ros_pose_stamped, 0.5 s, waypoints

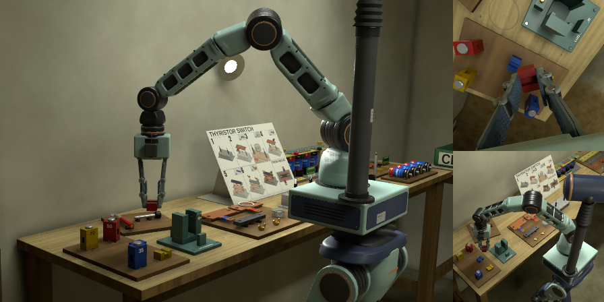R 435 332 156, -1 1 -100, -76 -65 1, 27. Base. Camera -727 1470 581, 61 -77 -17, -78 -63 3
pose: {position: {x: 0.4351, y: 0.3317, z: 0.1557}, orientation: {x: -0.909, y: 0.416, z: 0.008, w: 0.001}}
gripper: {position: 0.0273}
base: {forward: 0.0000, left: 0.0000, turn_left: 0.000}

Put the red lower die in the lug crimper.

pose: {position: {x: 0.4237, y: 0.2316, z: 0.1587}, orientation: {x: -0.752, y: 0.659, z: 0.009, w: 0.000}}
gripper: {position: 0.0000}
